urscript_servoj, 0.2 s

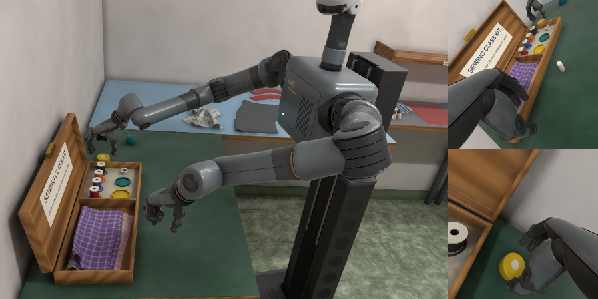R joints 35 47 -41 75 29 -56 55, 696 -365 848, 0 -1 -100, 94 -35 0, 64, tips 16 6 124, 27 87 124, 6 87 125, -13 40 66. L joints 86 80 -107 119 82 -22 9, 553 184 937, 1 1 -100, -65 76 0, 40, tips 17 -19 124, 26 -75 125, 6 -75 125, -13 -40 67. Torso joints 686. Camera 715 984 1625, -31 -82 -48, -95 29 12
servoj([0.6091, 0.8277, -0.7190, 1.3043, 0.5061, -0.9835, 0.9550]) # right
rq_move(85) # right
set_thumb([0.016, 0.006, 0.124]) # right
set_index([0.027, 0.087, 0.124]) # right
set_middle([0.006, 0.087, 0.125]) # right
set_ring([-0.013, 0.040, 0.066]) # right
servoj([1.5027, 1.3956, -1.8643, 2.0688, 1.4265, -0.3873, 0.1644]) # left
rq_move(149) # left
set_thumb([0.017, -0.019, 0.124]) # left
set_index([0.026, -0.075, 0.125]) # left
set_middle([0.006, -0.075, 0.125]) # left
set_ring([-0.013, -0.040, 0.067]) # left
set_torso([0.686])

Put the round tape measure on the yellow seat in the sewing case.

servoj([0.6025, 0.8131, -0.7259, 1.2804, 0.4917, -0.9608, 0.9597]) # right
set_index([0.028, 0.087, 0.124]) # right
set_thumb([0.017, -0.018, 0.124]) # left
set_ring([-0.013, -0.041, 0.067]) # left
